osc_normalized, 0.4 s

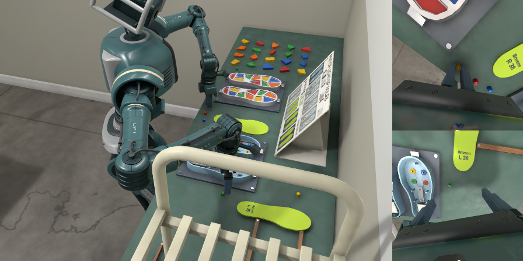R 307 -383 972, -1 0 -100, -2 -100 0, 110. L 298 176 855, 0 0 -100, 15 -99 0, 13. Base. Camera 191 -1176 1850, 2 76 -65, 100 -5 -2

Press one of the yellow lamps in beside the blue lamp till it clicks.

[0.000, 0.000, 0.000, 0.000, 0.000, 0.000, -1.00, 0.041, -0.112, 0.150, 0.000, 0.000, 0.000, 1.00, 0.000, 0.000, 0.000]
